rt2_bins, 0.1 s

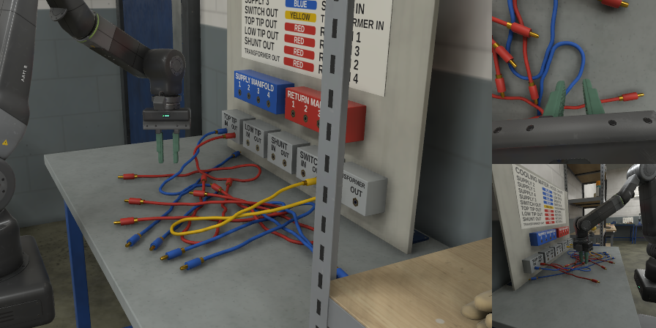R 496 128 75, -4 -10 -99, -91 42 0, 24. Base. Camera 60 -1128 498, 44 84 -31, 89 -46 1

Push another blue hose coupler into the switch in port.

0 124 126 122 130 127 117 199 128 128 128
